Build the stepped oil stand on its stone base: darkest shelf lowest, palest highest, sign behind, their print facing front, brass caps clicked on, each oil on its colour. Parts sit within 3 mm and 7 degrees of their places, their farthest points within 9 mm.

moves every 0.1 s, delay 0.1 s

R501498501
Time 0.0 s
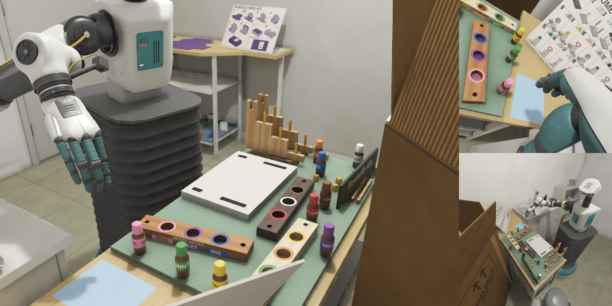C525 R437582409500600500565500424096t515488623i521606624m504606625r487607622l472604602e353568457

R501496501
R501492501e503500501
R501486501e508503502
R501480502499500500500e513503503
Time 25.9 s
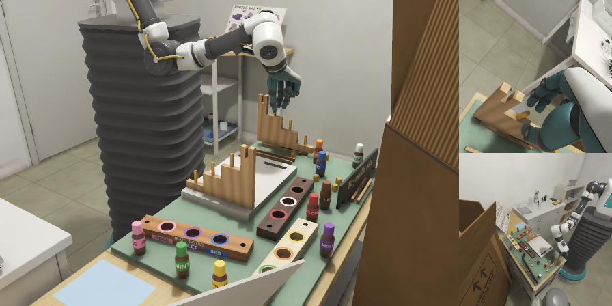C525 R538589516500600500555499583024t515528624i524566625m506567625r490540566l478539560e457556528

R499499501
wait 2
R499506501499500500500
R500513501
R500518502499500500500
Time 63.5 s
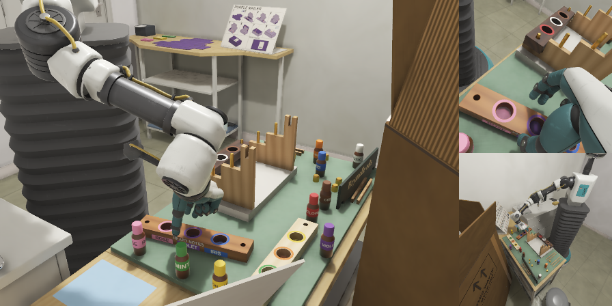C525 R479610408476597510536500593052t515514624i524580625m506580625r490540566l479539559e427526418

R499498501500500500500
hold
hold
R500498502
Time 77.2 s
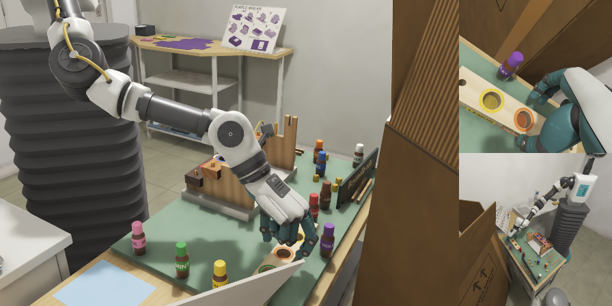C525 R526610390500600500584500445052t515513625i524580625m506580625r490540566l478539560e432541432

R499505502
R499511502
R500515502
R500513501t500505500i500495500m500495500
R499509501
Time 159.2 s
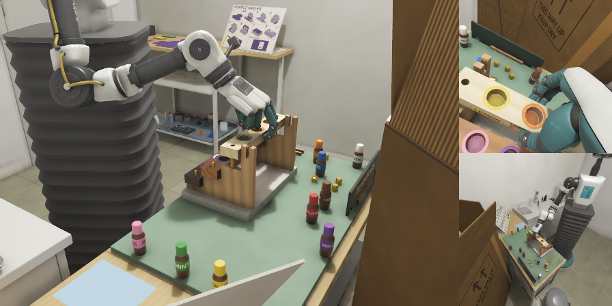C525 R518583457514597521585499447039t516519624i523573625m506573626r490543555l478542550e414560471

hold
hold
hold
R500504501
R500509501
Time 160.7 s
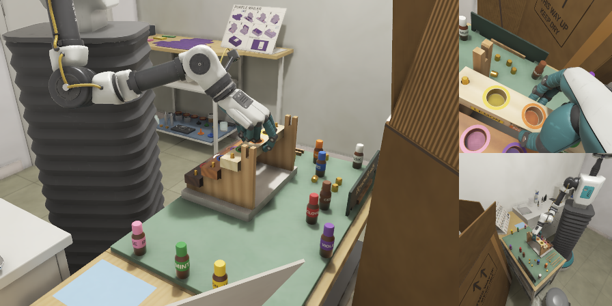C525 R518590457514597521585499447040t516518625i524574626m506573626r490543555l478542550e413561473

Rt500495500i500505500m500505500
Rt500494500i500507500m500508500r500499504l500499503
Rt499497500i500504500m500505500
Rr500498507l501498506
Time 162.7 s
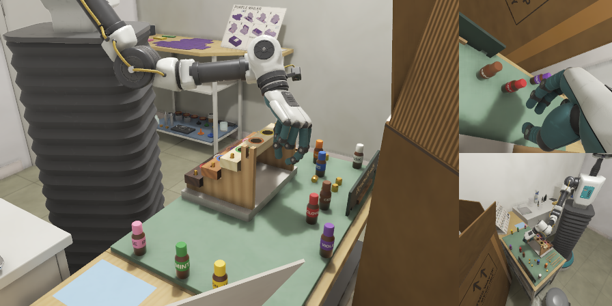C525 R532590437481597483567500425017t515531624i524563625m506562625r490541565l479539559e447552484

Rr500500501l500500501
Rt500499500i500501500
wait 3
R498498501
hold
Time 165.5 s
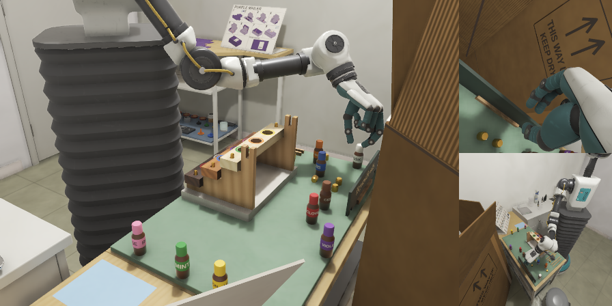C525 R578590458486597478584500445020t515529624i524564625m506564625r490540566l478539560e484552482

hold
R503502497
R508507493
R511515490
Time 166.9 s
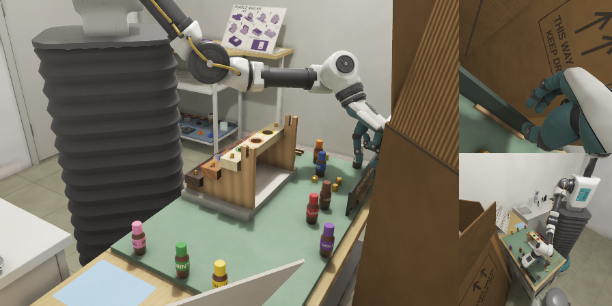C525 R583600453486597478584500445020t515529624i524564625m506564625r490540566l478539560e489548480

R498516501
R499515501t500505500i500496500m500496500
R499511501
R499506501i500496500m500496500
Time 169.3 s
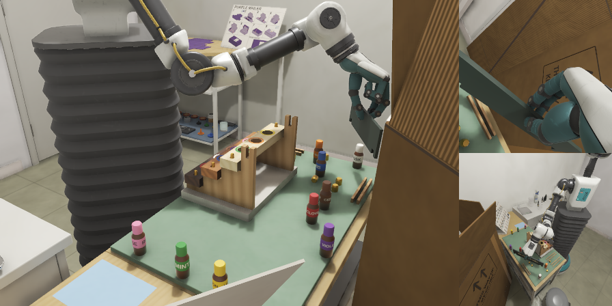C525 R578572455498597474600500495002t515538624i524555626m506555625r490541557l478541552e480552467

R488482502500479500500
R488484502500479500500r500501499
R488485502500479501500
R487486502500480501500
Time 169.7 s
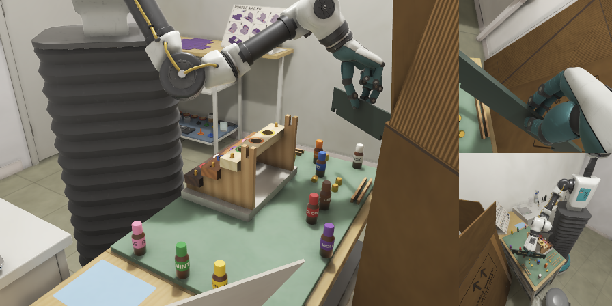C525 R574565455506596474597500523002t515538624i524555626m506555625r490542556l478542551e476551456

R487487502500480500500
R487489502501479500500
R487490502501479500500
R487490502500479501500
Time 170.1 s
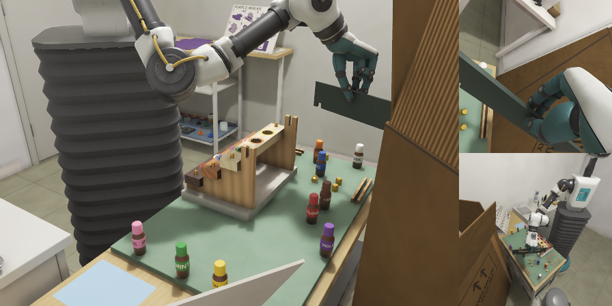C525 R569561456512596476587501549002t515538624i524555626m506555625r490542556l478542551e472546443

R486491502500479501500
R487492501500479500500
R486493501501479500500
R486494501501480500500
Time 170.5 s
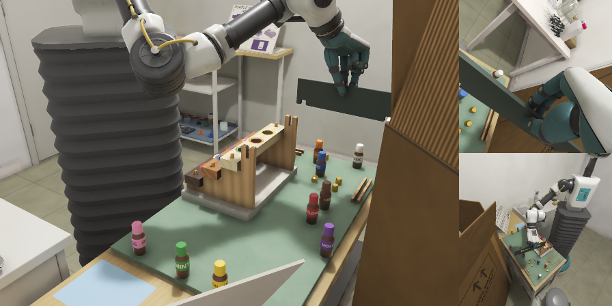C525 R565558457518596481570502572002t515538624i524555626m506555625r490542556l478542551e468537429

R486494501500480500500
R486495500500479500500
R486495500500479500500
R486496500500479501500
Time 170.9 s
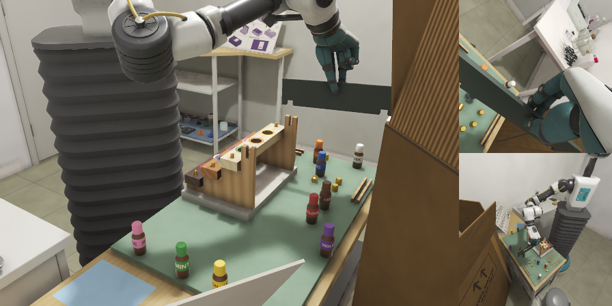C525 R559556457523596486547501588002t515538624i524555626m506555625r490542556l478542551e465525418

R486496500500479501500
R485497500500479501500
R484498499500479500500
R484499500500479500500
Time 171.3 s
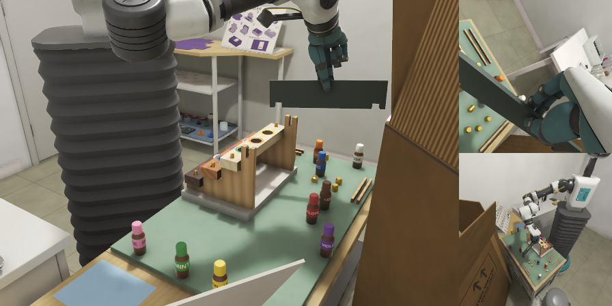C525 R554555456525597493521502598002t515538624i524555626m506555625r490542556l478542551e465516412

R484499499500479500500
R484499499500479501500
R484499498500479501500
R484500499500480500500
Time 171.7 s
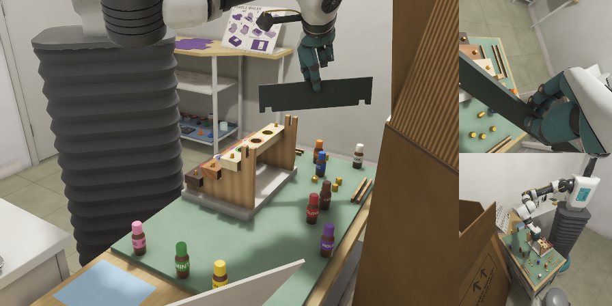C525 R548556456526597500492502600002t515538624i524555626m506555625r490542556l478542551e465511410

R483501498500480500500
R482502497499479500500
R482502497499479500500
R481503497500479500500
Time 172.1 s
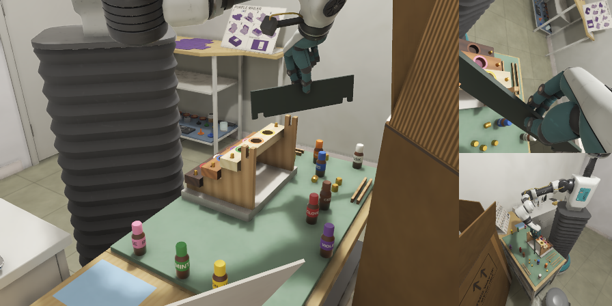C525 R541556455525596507465502594002t515538624i524555626m506555625r490542556l478542551e465510410

R481503497500479501500
R481504496499479501500
R480506496499479500500
R480507495500480500500m500495498r500501500
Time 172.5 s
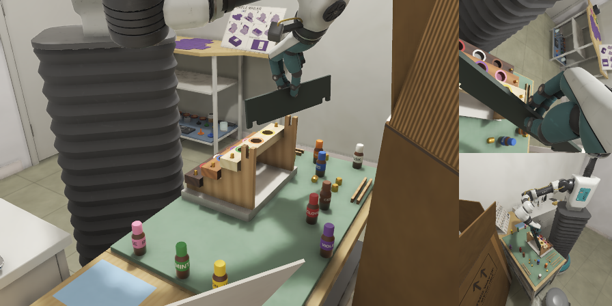C525 R534558454522597514440502580002t515538624i524555626m506555625r490542556l478542551e465512410

R481509495500480500500
R484509495500483501500
R489509497499486501500
R494506499499491500500
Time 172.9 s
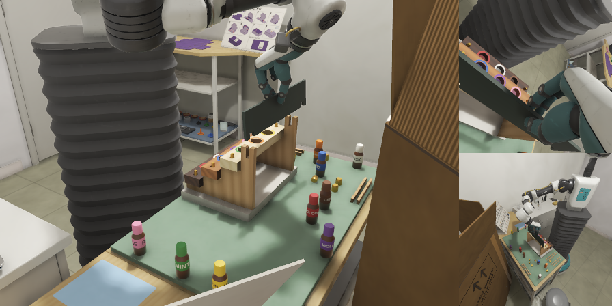C525 R527562452518596519421502561002t515538624i524554626m506555625r490543556l478542551e464513411

R498503501
hold
hold
hold
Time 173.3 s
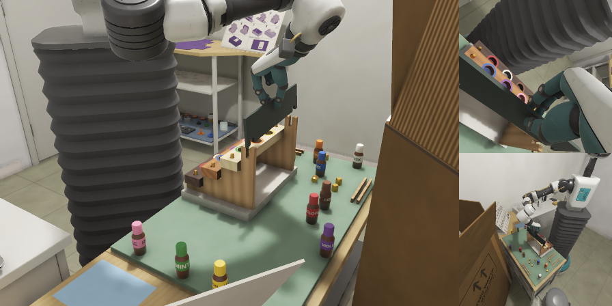C525 R525564451516597520416503555002t515538624i524554626m506555625r490543556l478542551e464516412

hold
hold
R500499501
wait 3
R501498501501501505500
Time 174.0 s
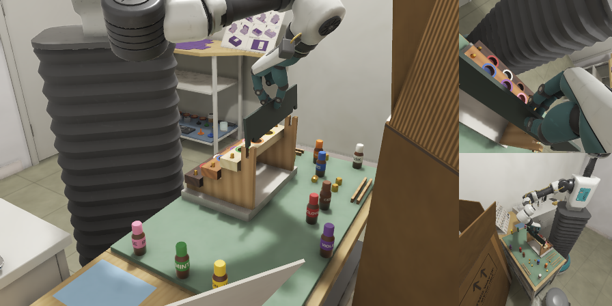C525 R525564451516597520416503555002t515538624i524554626m506555625r490543556l478542551e464517412

R502498501501501508500
R502499502501501507500
hold
hold
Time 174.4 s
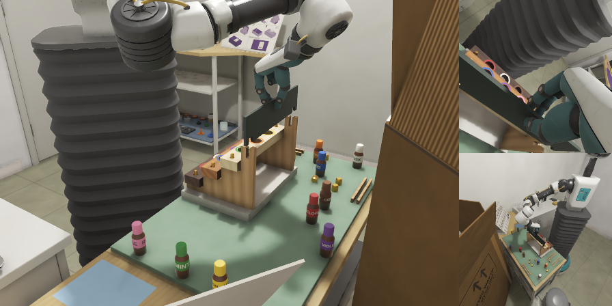C525 R526564451509597521417496556002t515538624i524554626m506555625r490543556l478542551e467522416

hold
hold
hold
R500504501499500501500
R499510501
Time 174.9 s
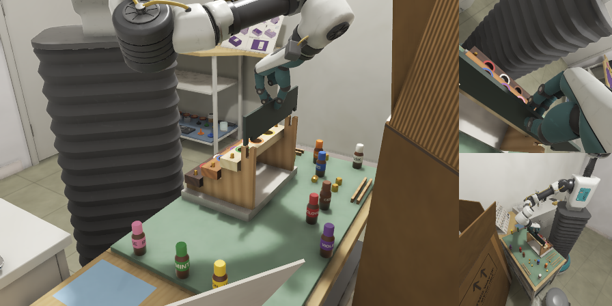C525 R526564451509597521417495556002t515538624i524554626m506555625r490543556l478542551e467522416

R499512501
R499509500
R499507501
R499507501
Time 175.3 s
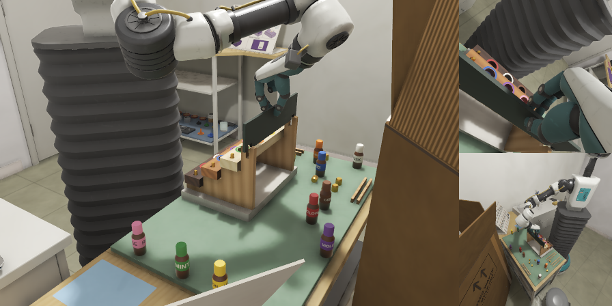C525 R526569451508598521417495556002t515538624i524554626m506555625r490543556l478542551e467526419

R499507501
R500507501
R500507501
R500507501
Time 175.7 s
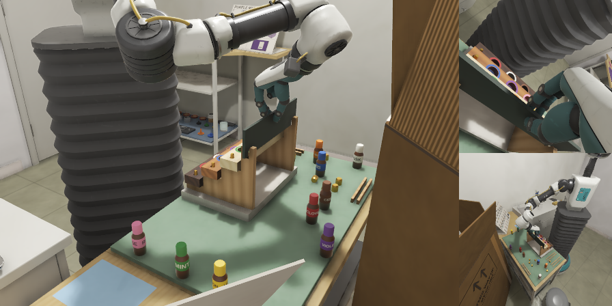C525 R526572451508598520417495556002t515538624i524554626m506555625r490543556l478542551e467528420

R499507501
R499507501
hold
hold
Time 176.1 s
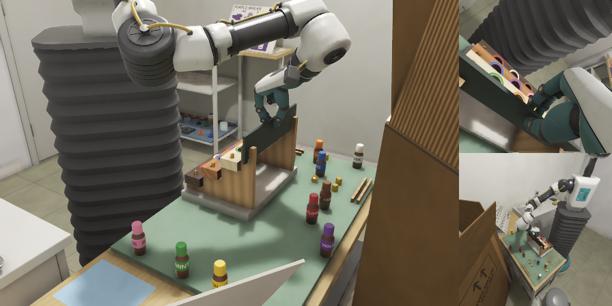C525 R526576451508598521417495556002t515538624i524554626m506555625r490543556l478542551e467530422

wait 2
Rt501506499i499496499m500497499
Rt501500500i500499500m500499500
Rt500498500i500502500m500502500
Rt500496500i500504500m500504500
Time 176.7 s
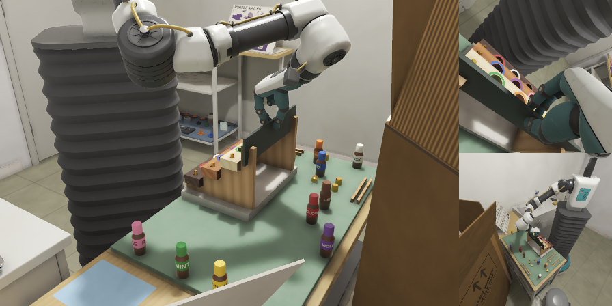C525 R526576451508598520417495556002t515538625i524555626m506555625r490543556l478542551e467530422

Rt500492499i500513500m500509499r500499502l500499501
Ri500509500m500508500r500500504l501497503
Rt500495500m500505500r500498506l500499504
Ri500500499r500499503l500499503
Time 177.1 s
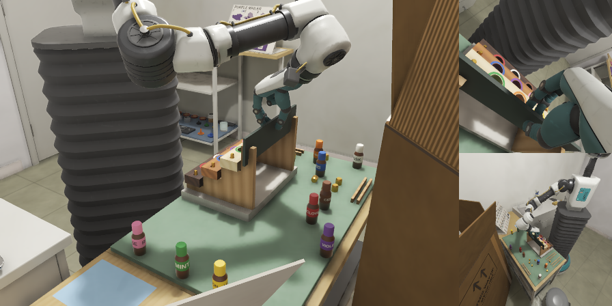C525 R526576451508598520417495556018t515531624i524564626m506563625r490542558l478541552e467530422

R500494501r500497504l500500506
R500487501r500498504
R500480501r500499504
R499477502
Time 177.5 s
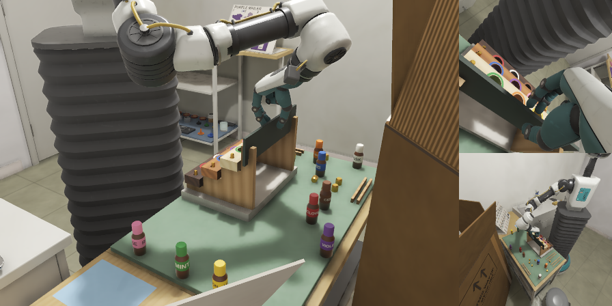C525 R526574451508598520417495556021t515529624i524564625m506564625r490540563l478539558e467529421

R499481502
R499489501
Rr500500501
R500498501
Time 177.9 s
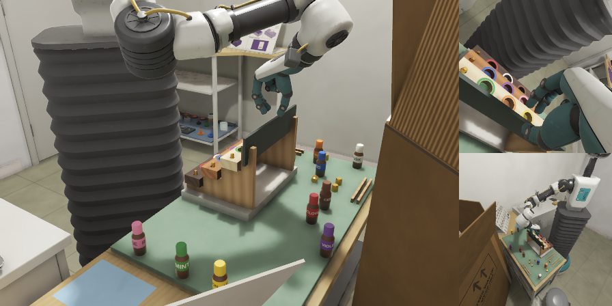C525 R526568451508598520417495556021t515529624i524564625m506564625r490540565l478540559e467525418

hold
hold
Rt500496501i500506502m500497498
Rt500484502i498520503m499485486
Rt500470501i496531501m499479468
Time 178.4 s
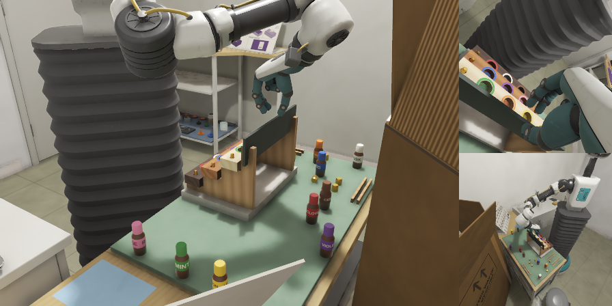C525 R526568451508598520417495556023t515527625i524567626m506563624r490540566l478540559e467525418

Rt501466498i493533497m500485459
Rt500473497i494523496m501494464
Ri495512497m501500481
Rm501499492
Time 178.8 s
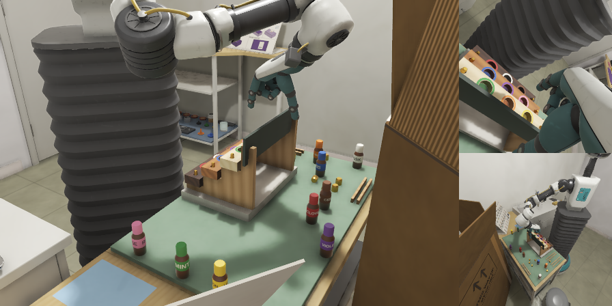C525 R526568451508598520417495556068t515491624i517604624m506544579r490540566l478540559e467525418

Rm500500497
R499498501t500509501i500495502
R501493502500504500500t500516501i500489501
R503487504500509500500t500515501i500489501
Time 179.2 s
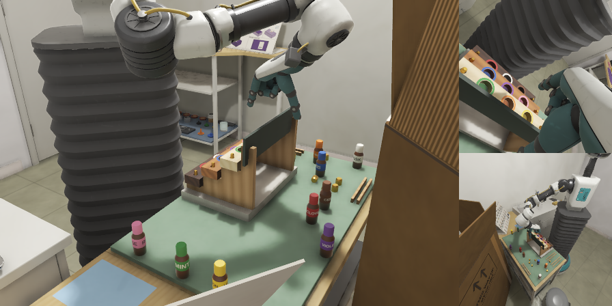C525 R526567451508598520417495556066t515493624i515603625m506544574r490540566l478540559e467525418

R508483508500514500500t500512500i500487500
R512483512500518500500t500513500i500488500
R517486516500520500500t500514500i500487500
R519489519500521500500t500514500i500487500
